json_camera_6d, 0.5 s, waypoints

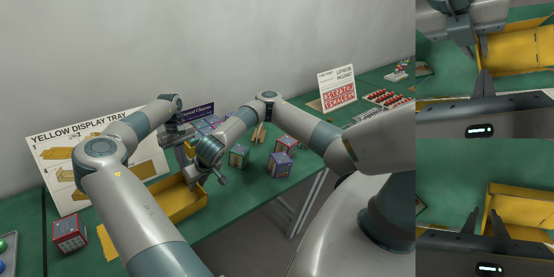R -45 181 847, -20 57 80, -82 35 -45, 36. L -94 115 850, 13 89 44, -82 35 -45, 0. Base. Camera 1503, 0 -79 -61
{"right": {"position": [-0.045, 0.181, 0.847], "rotation": [0.538, 0.742, -0.400, -0.819, 0.349, -0.455], "gripper": 0.036}, "left": {"position": [-0.094, 0.115, 0.850], "rotation": [0.553, 0.304, -0.775, -0.822, 0.350, -0.449], "gripper": 0.000}, "base": [0.000, 0.000, 0.000]}

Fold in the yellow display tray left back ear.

{"right": {"position": [-0.082, 0.165, 0.802], "rotation": [0.566, 0.628, -0.535, -0.819, 0.354, -0.452], "gripper": 0.016}, "left": {"position": [-0.239, 0.141, 0.813], "rotation": [0.564, 0.445, -0.696, -0.810, 0.459, -0.364], "gripper": 0.005}, "base": [0.000, 0.000, 0.000]}
